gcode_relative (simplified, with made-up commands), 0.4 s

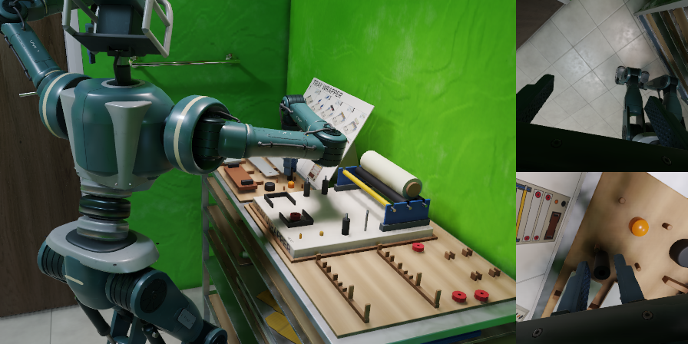R 495 -224 44, 0 0 -100, -100 0 0, 30. L 356 412 328, 0 0 -100, 0 -100 0, 110. Base. Camera -857 -905 640, 80 47 -37, 52 -86 3

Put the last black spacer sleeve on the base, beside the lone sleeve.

T1 G91 G1 X-0.1 Y-0.3 Z0.5 A0.5 B0.1 C0.5 S8.4
